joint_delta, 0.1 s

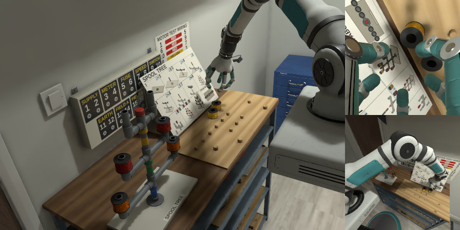R joints 43 57 76 20 37 -157, 606 -435 145, 29 1 -96, -15 99 -4, 64, tips 0 -40 146, 38 -12 146, 23 32 146, -24 33 146, -38 -13 146. Torso joints 861. Base. Camera 12 757 767, 51 -70 -50, -84 -54 -10

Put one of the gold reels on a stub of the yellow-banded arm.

R503544468508485488501t500499500i500500500m500500500r500500500l500500500 B500500500
